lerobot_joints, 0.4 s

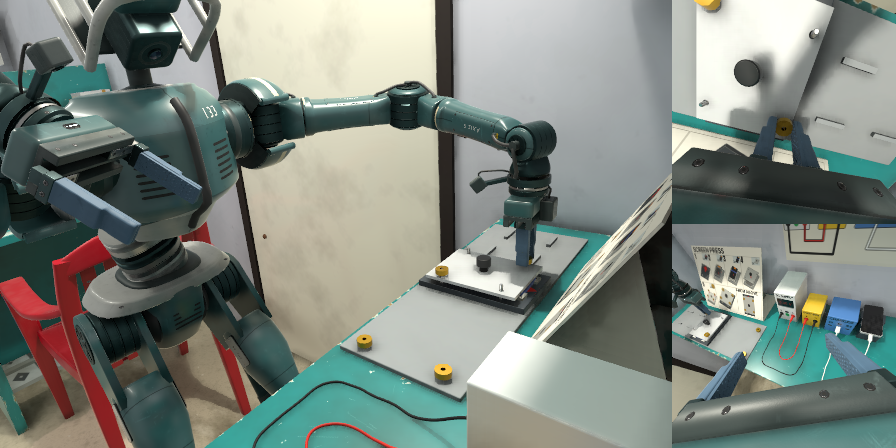R joints 55 62 -15 141 -101 87 33, 395 -195 1112, 70 40 -59, 52 -85 4, 110. L joints 90 51 -100 71 -87 81 -157, 546 378 856, 0 0 -100, -6 100 0, 21. Torso joints 338. Base. Camera 810 -392 1234, -64 68 -35, 75 65 -10
{"right_j1.pos": 55.0, "right_j2.pos": 61.9, "right_j3.pos": -15.5, "right_j4.pos": 141.4, "right_j5.pos": -100.8, "right_j6.pos": 86.7, "right_j7.pos": 33.1, "right_grip.pos": 100, "left_j1.pos": 90.2, "left_j2.pos": 51.1, "left_j3.pos": -99.8, "left_j4.pos": 70.8, "left_j5.pos": -86.7, "left_j6.pos": 80.8, "left_j7.pos": -157.5, "left_grip.pos": 19, "t1.pos": 337.6, "forward.pos": 0.0, "left.pos": 0.0, "turn_left.pos": 0.0}

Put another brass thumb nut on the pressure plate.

{"right_j1.pos": 55.1, "right_j2.pos": 62.0, "right_j3.pos": -15.5, "right_j4.pos": 141.4, "right_j5.pos": -100.8, "right_j6.pos": 86.7, "right_j7.pos": 33.1, "right_grip.pos": 100, "left_j1.pos": 90.1, "left_j2.pos": 51.2, "left_j3.pos": -99.8, "left_j4.pos": 70.9, "left_j5.pos": -86.7, "left_j6.pos": 80.8, "left_j7.pos": -157.5, "left_grip.pos": 33, "t1.pos": 337.6, "forward.pos": 0.0, "left.pos": 0.2, "turn_left.pos": 0.0}
